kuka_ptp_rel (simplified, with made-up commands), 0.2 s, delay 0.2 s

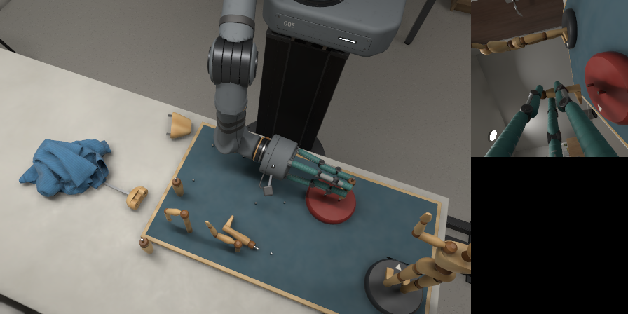R joints 83 -98 108 74 -36 -109 -88, 375 212 135, 7 100 -2, 51 -5 -86, 29. Torso joints 861. Base. Camera 798 92 891, -46 -17 -87, -37 93 1

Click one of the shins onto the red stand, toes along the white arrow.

PTP_REL {A1 -0.06, A2 -0.14, A3 0.03, A4 0.03, A5 0.22, A6 -0.02, A7 -0.05}
GRIP(0.0)
